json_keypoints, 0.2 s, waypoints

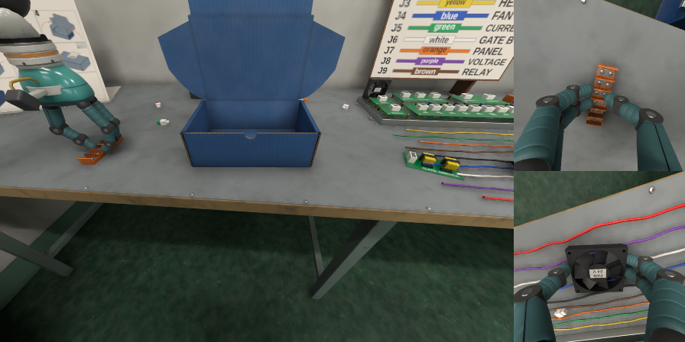R 405 -543 819, 9 -4 -100, 29 96 -1, 75, tips 0 -49 146, 12 43 147, -12 43 146. L 502 339 821, 0 1 -100, -15 99 1, 14, tips 0 15 144, 12 -16 145, -12 -15 146. Base. Head 0 42. Camera 191 0 1024, 74 0 -67, 0 -100 0
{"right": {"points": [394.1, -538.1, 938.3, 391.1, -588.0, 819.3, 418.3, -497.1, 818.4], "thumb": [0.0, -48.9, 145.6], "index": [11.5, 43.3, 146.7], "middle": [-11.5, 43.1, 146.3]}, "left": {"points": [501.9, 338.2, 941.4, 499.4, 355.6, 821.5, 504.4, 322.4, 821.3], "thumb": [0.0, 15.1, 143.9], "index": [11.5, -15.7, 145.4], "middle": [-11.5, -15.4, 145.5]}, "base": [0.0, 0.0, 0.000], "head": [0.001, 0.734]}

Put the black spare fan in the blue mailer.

{"right": {"points": [394.1, -538.0, 950.3, 393.2, -580.9, 831.2, 416.2, -504.1, 830.4], "thumb": [0.0, -34.9, 144.8], "index": [11.5, 31.3, 145.9], "middle": [-11.5, 31.1, 145.5]}, "left": {"points": [502.0, 338.2, 952.4, 500.3, 348.9, 832.5, 503.3, 329.2, 832.4], "thumb": [0.0, 10.8, 142.8], "index": [11.5, -12.7, 144.6], "middle": [-11.5, -11.8, 144.9]}, "base": [0.0, -0.2, -0.001], "head": [0.002, 0.734]}
